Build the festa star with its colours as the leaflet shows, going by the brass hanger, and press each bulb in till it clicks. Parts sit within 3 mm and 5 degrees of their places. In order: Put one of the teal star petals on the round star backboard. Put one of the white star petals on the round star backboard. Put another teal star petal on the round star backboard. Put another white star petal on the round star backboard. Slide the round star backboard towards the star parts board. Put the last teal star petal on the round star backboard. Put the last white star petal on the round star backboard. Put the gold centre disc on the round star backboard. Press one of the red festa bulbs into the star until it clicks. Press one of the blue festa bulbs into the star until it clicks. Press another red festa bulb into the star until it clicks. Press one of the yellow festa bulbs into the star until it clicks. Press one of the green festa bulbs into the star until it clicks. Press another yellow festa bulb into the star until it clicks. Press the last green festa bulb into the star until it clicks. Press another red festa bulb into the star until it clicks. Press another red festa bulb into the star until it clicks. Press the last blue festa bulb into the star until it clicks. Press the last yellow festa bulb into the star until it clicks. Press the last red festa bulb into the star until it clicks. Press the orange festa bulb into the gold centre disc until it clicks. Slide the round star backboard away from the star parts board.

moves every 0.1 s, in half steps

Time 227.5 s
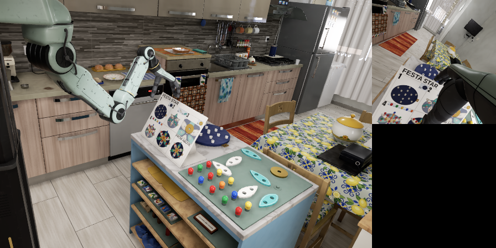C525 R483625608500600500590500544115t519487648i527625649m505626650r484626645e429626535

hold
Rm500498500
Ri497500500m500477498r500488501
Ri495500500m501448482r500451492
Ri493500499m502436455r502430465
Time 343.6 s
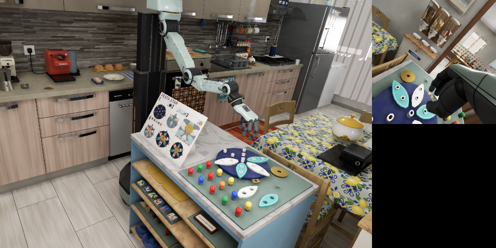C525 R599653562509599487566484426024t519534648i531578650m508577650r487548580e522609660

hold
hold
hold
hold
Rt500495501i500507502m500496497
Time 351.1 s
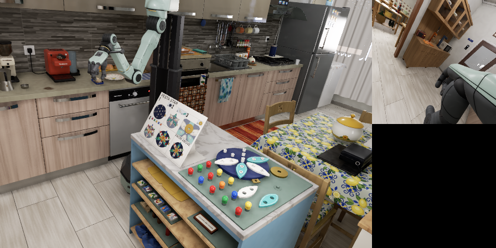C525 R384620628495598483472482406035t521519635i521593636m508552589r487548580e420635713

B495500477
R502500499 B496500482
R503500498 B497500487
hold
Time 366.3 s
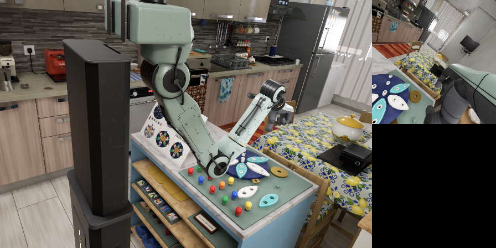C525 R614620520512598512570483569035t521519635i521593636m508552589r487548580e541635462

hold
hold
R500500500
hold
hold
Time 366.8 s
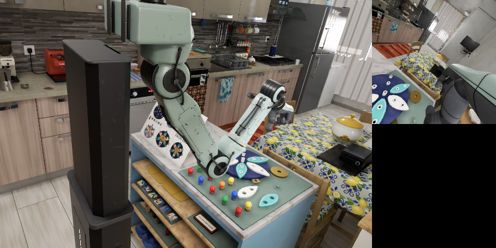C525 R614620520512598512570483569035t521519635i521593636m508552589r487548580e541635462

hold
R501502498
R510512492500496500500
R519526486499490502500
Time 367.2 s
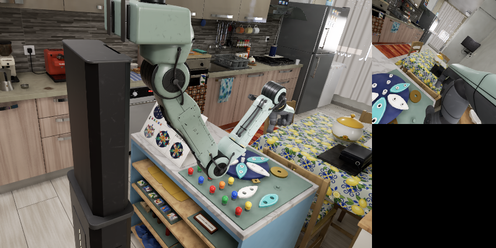C525 R615622519512599512569483571035t521519635i521593636m508552589r487548580e541635461

R528540480499484502500
R532552473501478503500
R533558469499472504500
R529560467498468503500
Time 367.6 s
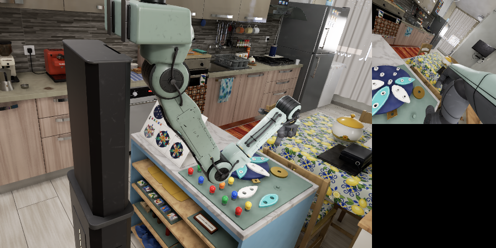C525 R622633513507599513554486583035t521519635i521593636m508552589r487548580e543636455

R522558467499466502500
R516556470498464503500
R511552473498464503500
R507548476496466502500
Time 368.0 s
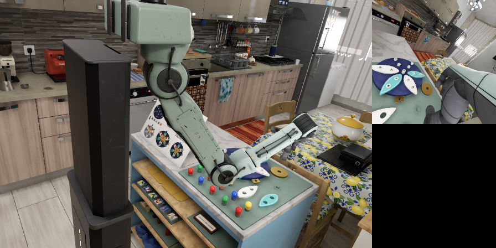C525 R625646506501599512529488595035t521519635i521593636m508552589r487548580e547634450

R502546475496466502500
R499544476496464502500
R498542477496466502500
R494542479496466502500
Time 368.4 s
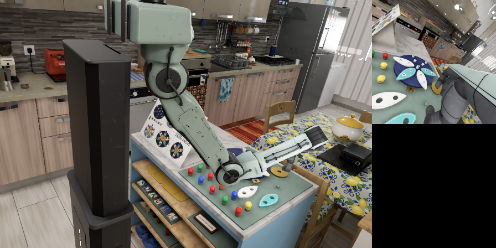C525 R624656501497600509503491600035t521519635i521593636m508552589r487548580e551632448

R492540480496464502500
R492538480494464501500
R491540482494466501500
R488540482494466501500
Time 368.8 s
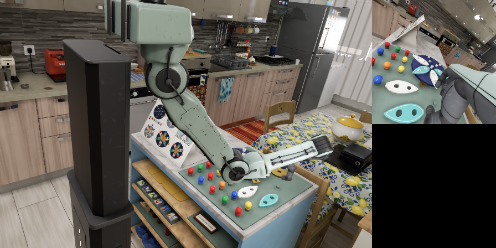C525 R622665496494600504475494597035t521519635i521593636m508552589r487548580e556628449

R486540481494464501500
R485540483496464499500
R485540483496466499500
R482544483494466501500
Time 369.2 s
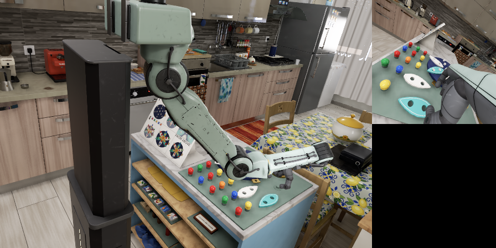C525 R619675492493600499450497586035t521519635i521593636m508552589r487548580e559626450

R484546484496468499500
R486548488497474498500
R492550494497484498500
R497546498
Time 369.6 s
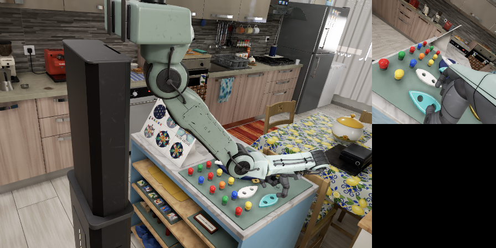C525 R616686490495600496436500577035t521519635i521593636m508552589r487548580e560624452

R498534499
R500522500
R500512500
hold
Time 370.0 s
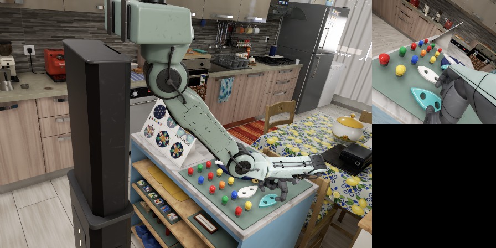C525 R616690489495600496436500577035t521519635i521593636m508552589r487548580e560624452

hold
hold
R499510497
R499520494
R499524497
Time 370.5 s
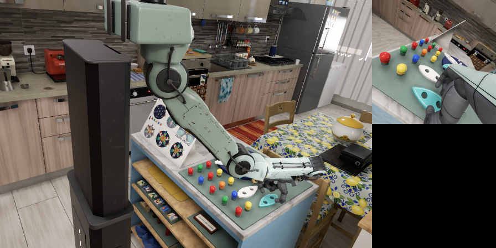C525 R616692489495600496436500577035t521519635i521593636m508552589r487548580e560624452

R500524500
R500522500
R500520500
R500514500
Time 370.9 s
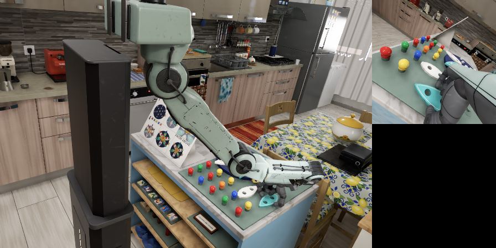C525 R616698489495600496436500577035t521519635i521593636m508552589r487548580e561623452

R500508500
hold
hold
Rt501502497i501498497
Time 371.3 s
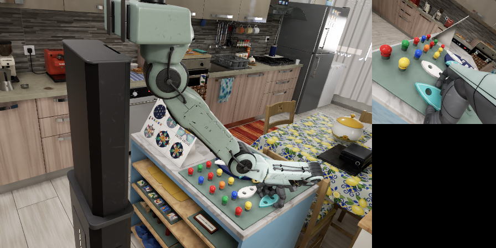C525 R616698489495600496436500577035t521519634i521593636m508552589r487548580e561623452

Rt501505494i501495494
hold
Rt500503498i500501500
Rt500501503i500498501m500500499r500500499
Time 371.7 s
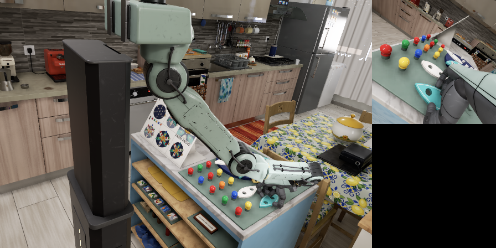C525 R616699489495600496436500577029t521523629i521591632m508552589r487548580e561623452

Rt499502503i500496501m500500497r500500497
Rt500502501i501495499m500500496r500500496
R500494500i501497498m500500496r500500496
R500486500m500500497r500501497
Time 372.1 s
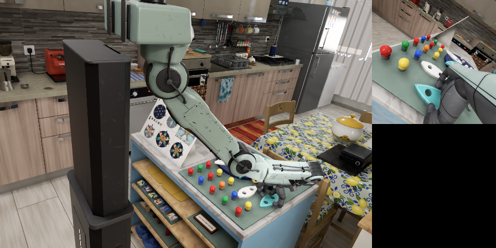C525 R616697489495600496436500577029t521523632i522589631m508552585r487548575e561623452

R500478500t500503499i500497499m500500498
R498472499t500504498i500496499m500500498r500501498
R497462501t500505498m501501497r500501498
R501452506i501495498r500501498
